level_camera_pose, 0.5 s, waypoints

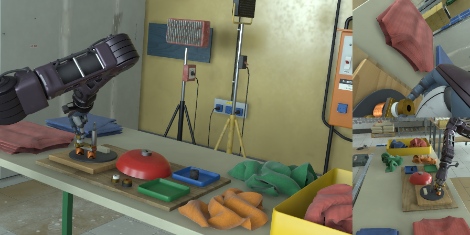R -295 399 1536, 21 97 15, -61 1 79, 10, tips 12 23 104, 13 55 105, 5 38 53, -9 36 47, -18 35 42. Base. Camera 505, 2 20 98, 100 -7 0
R426600634521597515439501579010t500500500i500500500m500500500r500500500l500500500 B500500500

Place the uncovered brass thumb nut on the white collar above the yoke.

R426600634525597494522501598000t502514496i502486496
